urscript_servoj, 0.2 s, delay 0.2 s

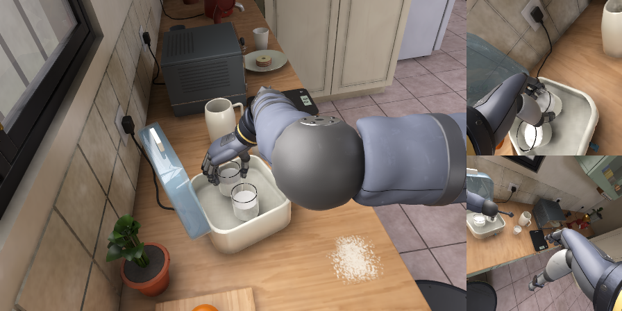R joints 137 25 -81 111 -76 99 -92, 373 -25 1390, 0 0 -100, 100 0 0, 96, tips 15 -12 123, 21 106 124, 4 106 125, -13 107 122, -28 104 102. L joints 96 41 -117 93 53 -66 97, 629 259 1001, 0 0 -100, -87 -49 0, 48, tips 16 -16 125, 21 -77 126, 3 -80 126, -12 -74 121, -27 -71 110. Torso joints 799. Camera 230 655 1548, 52 -54 -66, -78 -61 -11
servoj([2.3960, 0.4323, -1.4167, 1.9453, -1.3327, 1.7213, -1.5982]) # right
rq_move(0) # right
set_thumb([0.015, -0.012, 0.123]) # right
set_index([0.021, 0.106, 0.124]) # right
set_middle([0.004, 0.106, 0.125]) # right
set_ring([-0.013, 0.107, 0.122]) # right
set_little([-0.028, 0.104, 0.102]) # right
servoj([1.6689, 0.7104, -2.0343, 1.6148, 0.9254, -1.1482, 1.6847]) # left
rq_move(127) # left
set_thumb([0.016, -0.016, 0.125]) # left
set_index([0.021, -0.077, 0.126]) # left
set_middle([0.003, -0.080, 0.126]) # left
set_ring([-0.012, -0.074, 0.121]) # left
set_little([-0.027, -0.071, 0.110]) # left
set_torso([0.799])

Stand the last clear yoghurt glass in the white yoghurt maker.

servoj([2.3941, 0.4325, -1.4180, 1.9460, -1.3343, 1.7199, -1.5982]) # right
servoj([1.6496, 0.6980, -2.0549, 1.5972, 0.9058, -1.1222, 1.7081]) # left
rq_move(167) # left
set_thumb([0.018, -0.053, 0.114]) # left
set_index([0.020, -0.057, 0.121]) # left
set_middle([0.004, -0.066, 0.123]) # left
set_ring([-0.013, -0.070, 0.121]) # left
set_little([-0.027, -0.072, 0.110]) # left
